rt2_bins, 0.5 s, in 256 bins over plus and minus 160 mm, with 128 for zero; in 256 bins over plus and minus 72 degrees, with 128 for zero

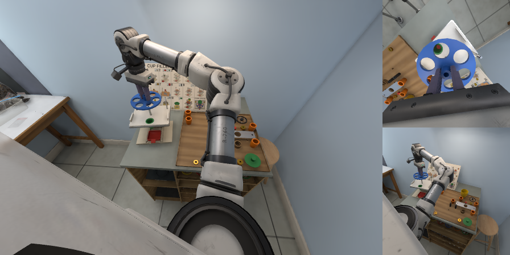R 613 436 1056, 0 0 -100, 4 100 0, 22. Base. Camera 242 33 1400, 61 28 -74, 41 -91 0

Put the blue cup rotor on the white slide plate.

0 128 128 121 128 128 128 224 128 128 128
